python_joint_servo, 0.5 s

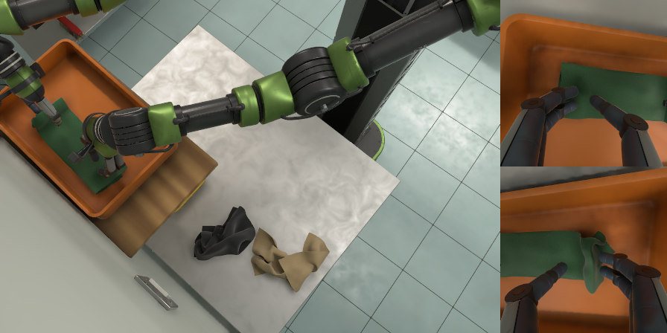R joints 25 59 36 47 -107 72, 732 -416 1204, 12 12 -99, 1 -99 -12, 46, tips 0 -33 145, 12 31 146, -12 31 147. L joints -32 55 43 34 -58 105, 734 -236 1202, 37 -12 -92, -4 -99 11, 17, tips 0 17 146, 12 -16 146, -12 -16 146. Torso joints 842. Base. Camera 729 210 2141, -21 -19 -96, -66 75 0
right.servo_j([0.436, 1.031, 0.635, 0.818, -1.870, 1.254])
right.gripper.move(0.046)
right.move_thumb(0.000, -0.033, 0.145)
right.move_index(0.012, 0.031, 0.146)
right.move_middle(-0.012, 0.031, 0.147)
left.servo_j([-0.562, 0.952, 0.744, 0.597, -1.018, 1.828])
left.gripper.move(0.017)
left.move_thumb(0.000, 0.017, 0.146)
left.move_index(0.012, -0.016, 0.146)
left.move_middle(-0.012, -0.016, 0.146)
torso.move(0.842)
base.move(0.000, 0.000, 0.000)

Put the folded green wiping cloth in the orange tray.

right.servo_j([0.418, 0.997, 0.654, 0.817, -1.848, 1.256])
right.move_thumb(0.000, -0.033, 0.146)
right.move_index(0.012, 0.031, 0.147)
left.servo_j([-0.563, 0.957, 0.695, 0.616, -0.982, 1.797])
left.move_thumb(0.000, 0.018, 0.146)
left.move_index(0.012, -0.016, 0.147)
